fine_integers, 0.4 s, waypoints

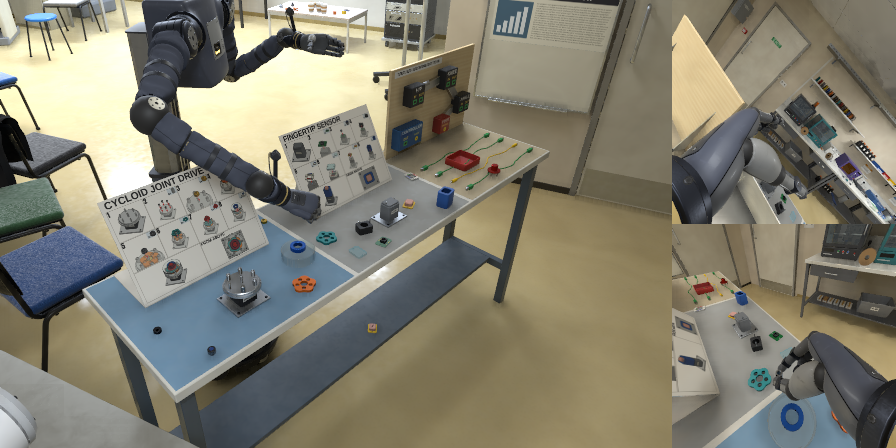R 471 -421 153, 6 58 -81, 100 -10 1, 1, tips 15 34 125, 16 57 126, 6 44 69, -10 41 61, -21 40 55. L 460 167 465, 35 -93 -7, -94 -35 -6, 96, tips 15 12 123, 21 -106 124, 4 -106 125, -13 -107 122, -28 -104 102. Base. Camera 637 -1690 963, -6 83 -56, 100 8 1
47081,-42143,15274,-19617,-17843,-6452,133,1529,3423,12460,1576,5728,12622,639,4385,6905,-985,4098,6120,-2131,4025,5541,45978,16658,46511,15104,-11108,14681,9600,1502,1198,12309,2111,-10564,12424,396,-10618,12530,-1256,-10691,12154,-2815,-10440,10220,0,0,0

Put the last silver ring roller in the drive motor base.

50943,-45551,11162,-18833,-18677,-6068,17,1540,3902,12266,1707,5191,12419,632,4379,6977,-1006,4039,6160,-2093,4024,5534,46020,16620,46498,15107,-11109,14677,9600,1501,1195,12310,2112,-10563,12425,395,-10616,12531,-1257,-10692,12153,-2816,-10440,10221,-5,0,4
